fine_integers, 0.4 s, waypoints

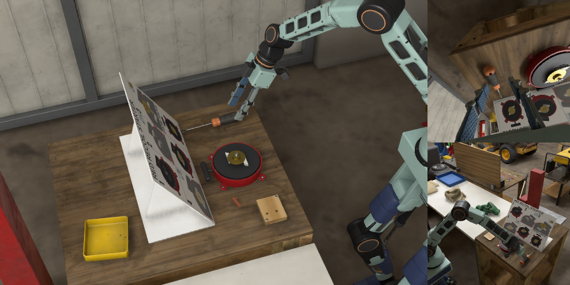R 513 -384 77, 46 1 -89, -1 100 0, 55. Base. Camera 886 922 1434, -14 -65 -75, -97 26 -4
51334,-38445,7720,-132,26580,93,5509,0,0,0

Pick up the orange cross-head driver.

50765,-40308,7261,-157,25774,36,5509,-16,-14,0
